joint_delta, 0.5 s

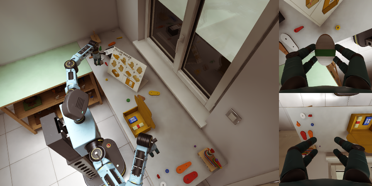R joints 96 86 -61 127 102 -106 -48, 373 -332 1113, 26 0 -97, 0 100 0, 43, tips 18 -29 131, 19 30 131, -19 29 131, -19 -30 131. L joints 109 83 -112 54 -87 89 -144, 379 681 944, 0 0 -100, -41 -91 0, 44, tips 19 29 131, 19 -31 131, -19 -29 131, -19 28 131. Torso joints 673. Base. Camera 150 -582 2197, 27 49 -83, 88 -48 0

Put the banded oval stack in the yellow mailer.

R500500500500500500500499t500499500i500500500m500501500r500499500 L489602536872457506823486t500488497i500519495m500520495r500481495 B500500500
